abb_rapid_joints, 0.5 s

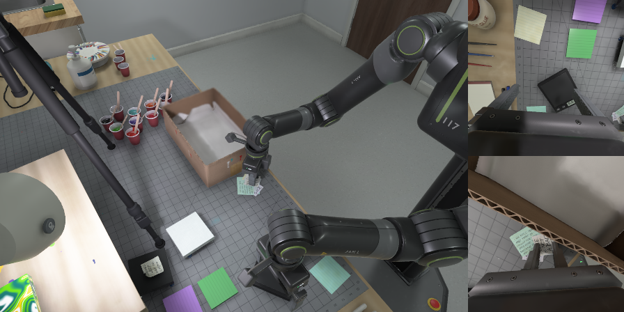R joints 8 29 100 30 -104 60, 436 -377 13, 2 1 -100, -80 -60 -2, 24. L joints 53 -20 55 -7 -106 25, 596 -43 120, 0 0 -100, 0 -100 0, 110. Torso joints 726. Camera 806 135 802, -34 -59 -73, -86 50 0
T_ROB_R: MoveAbsJ [7.5,28.5,99.7,29.9,-104.5,59.9], vmax, fine, tool0;
T_ROB_R: g_MoveTo 23.8;
T_ROB_L: MoveAbsJ [53.2,-20.0,54.7,-7.4,-105.9,25.0], vmax, fine, tool0;
T_ROB_L: g_MoveTo 110.0;
Set_torso [725.9];

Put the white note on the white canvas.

T_ROB_R: MoveAbsJ [7.3,27.9,98.4,29.2,-103.3,59.1], vmax, fine, tool0;
T_ROB_R: g_MoveTo 13.8;
T_ROB_L: MoveAbsJ [53.8,-19.9,53.6,-7.1,-105.5,25.3], vmax, fine, tool0;
Set_torso [724.9];
